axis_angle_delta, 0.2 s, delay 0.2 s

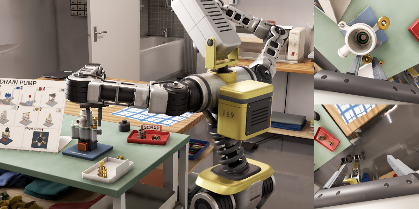R 369 -350 359, 0 0 -100, 0 -100 0, 110. L 467 242 138, 4 0 -100, -47 -88 -2, 31. Base. Camera -959 1225 704, 71 -65 -27, -68 -73 0

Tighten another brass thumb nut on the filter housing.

right position: 0.0 0.0 0.0
left position: 0.1 0.0 -0.4; rotation: -0.09 0.03 1.00 5.5
base: 0.0 0.0 0.0
